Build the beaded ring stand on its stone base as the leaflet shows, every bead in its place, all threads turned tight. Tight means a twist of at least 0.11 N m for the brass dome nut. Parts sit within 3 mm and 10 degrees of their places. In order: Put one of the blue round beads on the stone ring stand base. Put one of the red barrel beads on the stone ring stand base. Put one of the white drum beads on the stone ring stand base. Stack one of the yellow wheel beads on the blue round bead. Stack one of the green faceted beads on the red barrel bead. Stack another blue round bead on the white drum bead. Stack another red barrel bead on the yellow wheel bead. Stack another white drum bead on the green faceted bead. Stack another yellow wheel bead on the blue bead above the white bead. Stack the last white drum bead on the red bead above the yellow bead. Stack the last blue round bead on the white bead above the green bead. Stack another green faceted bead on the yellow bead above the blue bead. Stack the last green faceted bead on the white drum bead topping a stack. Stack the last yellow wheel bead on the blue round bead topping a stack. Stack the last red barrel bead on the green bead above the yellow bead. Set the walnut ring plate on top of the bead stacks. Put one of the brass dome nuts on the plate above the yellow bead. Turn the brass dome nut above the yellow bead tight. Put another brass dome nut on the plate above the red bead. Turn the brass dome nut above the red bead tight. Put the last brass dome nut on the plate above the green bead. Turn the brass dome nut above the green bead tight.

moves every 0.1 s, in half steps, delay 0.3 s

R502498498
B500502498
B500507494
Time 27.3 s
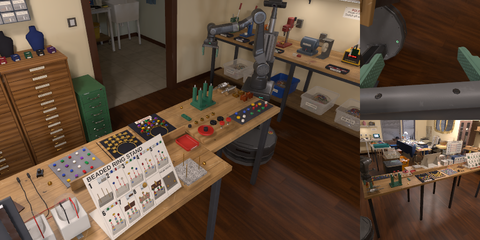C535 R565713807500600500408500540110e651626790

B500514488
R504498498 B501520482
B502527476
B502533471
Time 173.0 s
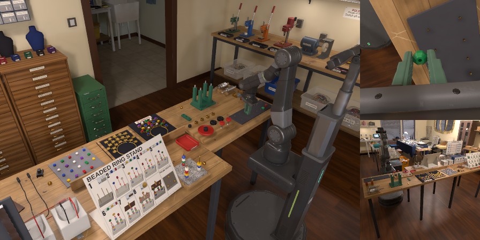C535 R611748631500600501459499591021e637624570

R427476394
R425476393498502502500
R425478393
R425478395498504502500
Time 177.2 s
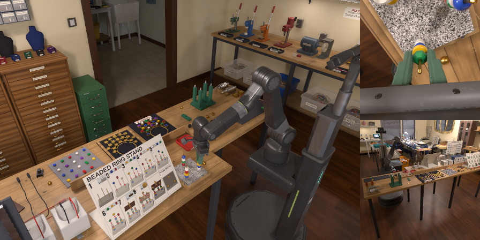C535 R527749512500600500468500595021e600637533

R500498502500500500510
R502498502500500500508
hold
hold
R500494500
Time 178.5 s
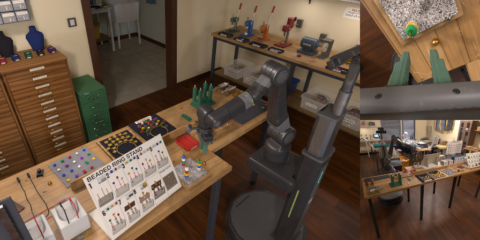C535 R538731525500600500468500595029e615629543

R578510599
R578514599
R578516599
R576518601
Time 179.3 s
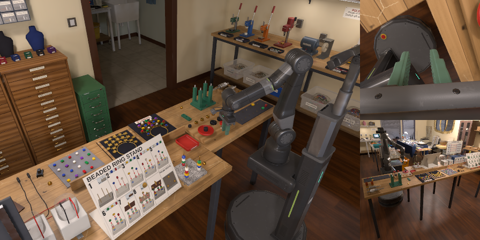C535 R570735565500600499468501595029e645623558

R576518601
R574518600
R574518600
R574520600
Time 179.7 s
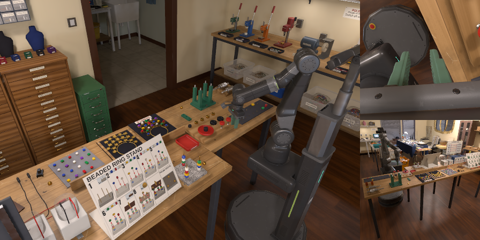C535 R587739587500600499468501595029e653624557

R576520601
R576518601502498498500
R576518601
R576520601
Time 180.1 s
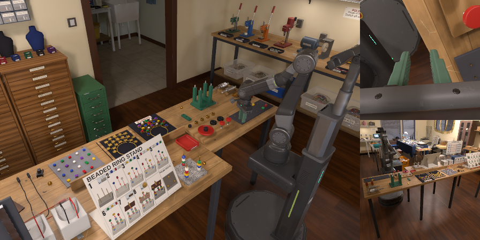C535 R604744609499600499468501595029e648623557

R576520603
R576518603
R576518601
R576518601
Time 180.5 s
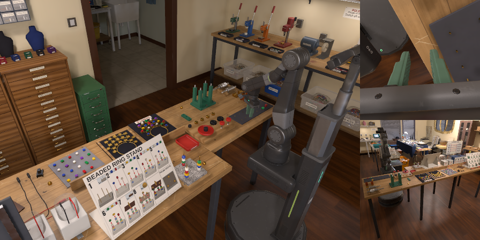C535 R620748631499600499467501594029e640624569

R576520601
R578520601
R578518601
R574518598
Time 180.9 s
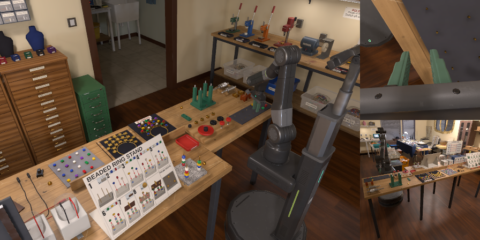C535 R637752653499600499467501594029e638628588

R562516583
R546512561
R525506533
hold
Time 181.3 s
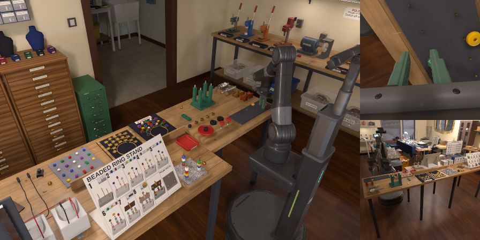C535 R653756673499600499467501594029e642635606

R500500500
hold
hold
hold
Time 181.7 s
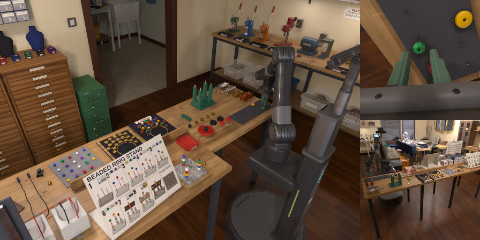C535 R656757677500600499467500594029e644636609

R498498498
R498496496
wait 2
R498500498
hold
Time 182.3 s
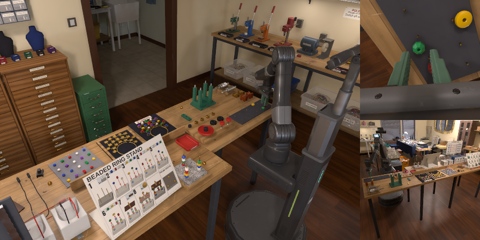C535 R656756677500600500467500594029e644636609

R498508496
R500524496
R500534498
R500534498
R500526496502498500487
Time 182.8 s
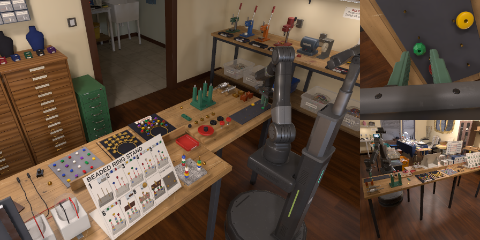C535 R656759677500600500467500594029e643637611

hold
hold
hold
hold
